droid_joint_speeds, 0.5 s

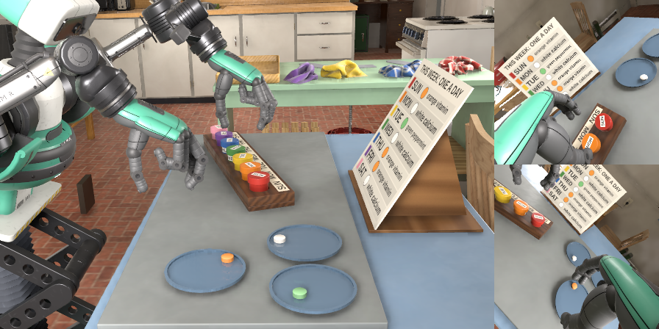R joints 118 99 -73 128 97 -78 17, 433 -335 139, 0 0 -100, 97 26 0, 55, tips 15 11 124, 24 82 125, 7 82 125, -10 40 66, -21 39 60. L joints 135 14 -94 93 84 -77 72, 538 -91 163, -1 -4 -100, -99 17 0, 55, tips 15 -11 124, 23 -82 125, 6 -82 125, -10 -41 63, -22 -40 57. Torso joints 130. Base. Camera 592 -1100 434, -5 94 -33, 100 4 -3

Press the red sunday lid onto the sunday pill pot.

[0.00, 0.00, 0.00, 0.00, 0.00, 0.00, 0.00, 0.43, 0.000, 0.000, 0.000, 0.000, 0.000, 0.000, 0.000, 0.000, 0.000, 0.000, 0.000, 0.000, 0.000, 0.000, 0.000, 0.05, 0.09, 0.03, 0.10, 0.04, -0.04, 0.01, 0.42, 0.000, 0.000, 0.000, 0.000, 0.000, 0.000, 0.000, 0.000, 0.000, 0.000, 0.002, 0.004, 0.002, 0.001, 0.002, -0.001, 0.000, 0.000, 0.000]
